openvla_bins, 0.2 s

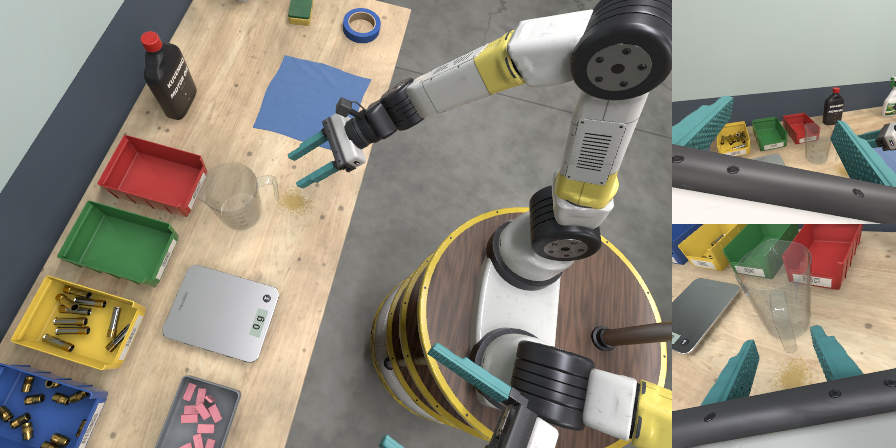R -80 -120 867, -81 41 42, -29 -90 31, 59. L 93 199 456, -82 -52 23, 56 -66 50, 110. Camera 923, 5 -34 -94

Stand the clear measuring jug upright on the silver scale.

121 132 132 128 128 128 137 128 128 128 128 128 128 255
